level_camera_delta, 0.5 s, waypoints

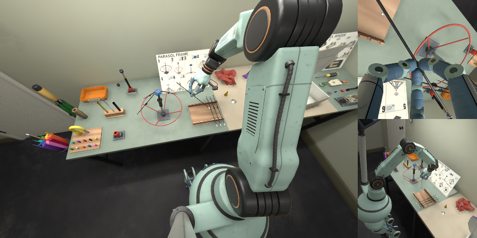R 81 560 460, -40 89 -22, -89 -44 -16, 4, tips 0 -10 145, 9 5 146, -8 4 145. Base. Camera 774, 0 89 46, 100 0 0

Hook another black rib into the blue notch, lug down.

R419489499529454538496t500506497i489494493m508496495 B500500500
